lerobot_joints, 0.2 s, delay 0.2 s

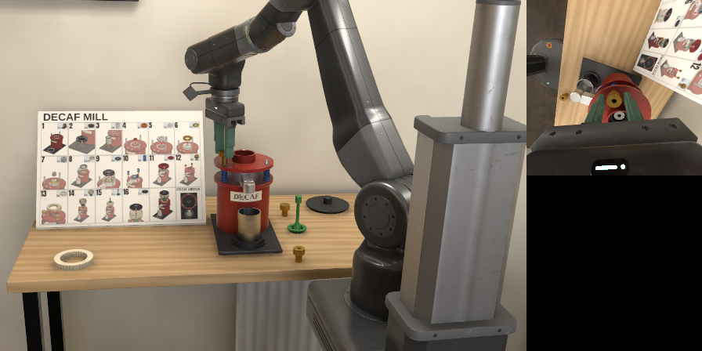R joints -33 39 73 0 69 -79, 553 244 217, -1 0 -100, 93 38 -1, 35. Torso joints 491. Base. Camera -926 435 652, 93 -18 -32, -18 -98 3
{"j1.pos": -33.1, "j2.pos": 38.6, "j3.pos": 72.7, "j4.pos": 0.0, "j5.pos": 69.0, "j6.pos": -79.1, "grip.pos": 32, "t1.pos": 490.8, "forward.pos": 0.0, "left.pos": 0.0, "turn_left.pos": 0.0}

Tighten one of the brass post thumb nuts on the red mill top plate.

{"j1.pos": -33.1, "j2.pos": 38.5, "j3.pos": 73.0, "j4.pos": 0.0, "j5.pos": 68.5, "j6.pos": -126.0, "grip.pos": 18, "t1.pos": 490.8, "forward.pos": 0.1, "left.pos": 0.0, "turn_left.pos": 0.0}
